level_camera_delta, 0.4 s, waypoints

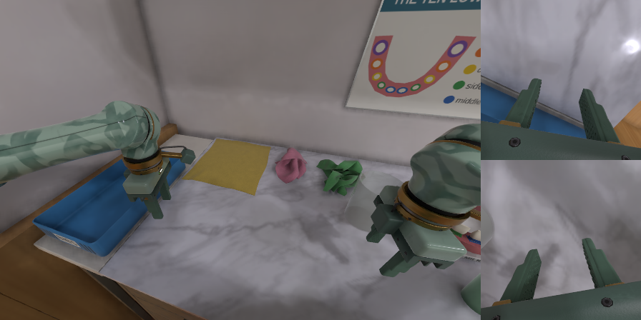R 262 333 164, 0 100 0, -18 0 -98, 51. L -192 343 286, 0 100 0, 0 0 -100, 47. Base. Head 2 36. Camera 418, 0 59 81, 100 0 0

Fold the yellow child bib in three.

R419499568501498500494 L506502564501512500496 B500500500
